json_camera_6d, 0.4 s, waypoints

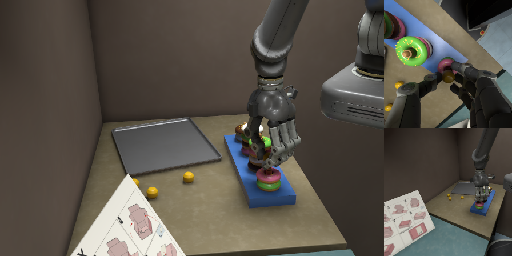R 191 67 1088, 5 92 39, 64 27 -72, 25, tips 0 -24 176, 30 15 177, 0 23 179, -30 17 177. Camera 629, -3 -91 -40
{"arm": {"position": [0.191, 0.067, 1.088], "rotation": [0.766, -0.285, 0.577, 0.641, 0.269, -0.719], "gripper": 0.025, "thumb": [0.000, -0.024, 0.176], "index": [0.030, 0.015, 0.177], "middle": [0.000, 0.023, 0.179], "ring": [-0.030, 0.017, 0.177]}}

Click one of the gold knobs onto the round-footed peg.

{"arm": {"position": [0.189, 0.082, 1.094], "rotation": [0.766, -0.281, 0.578, 0.640, 0.262, -0.722], "gripper": 0.010, "thumb": [0.000, -0.021, 0.175], "index": [0.030, 0.016, 0.177], "middle": [0.000, 0.016, 0.177], "ring": [-0.030, 0.017, 0.176]}}
